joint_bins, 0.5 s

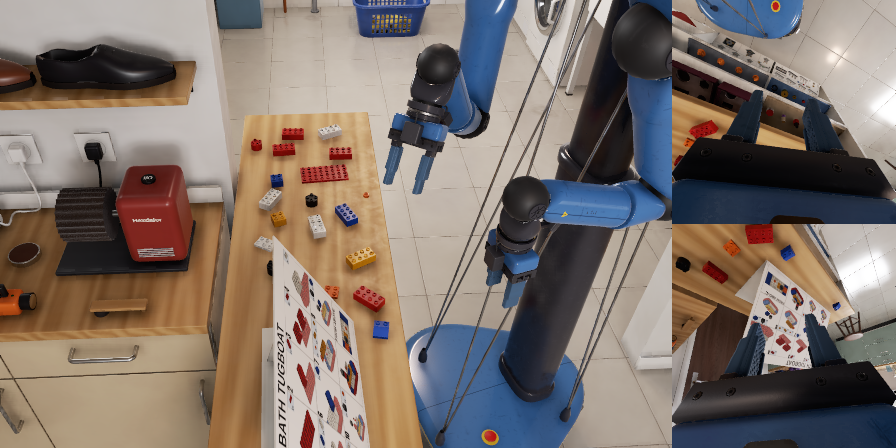R joints -40 1 142 0 -111 0, 369 30 312, 39 34 -85, -66 76 0, 50. L joints 0 -31 141 0 -110 0, 235 215 157, 0 0 -100, 0 100 0, 49. Torso joints 832. Base. Camera 791 863 1034, -24 -71 -67, -94 33 0

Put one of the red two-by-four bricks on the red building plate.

149 155 79 106 135 161 134 127 128 128 128 128 129 134 128 128 128 128
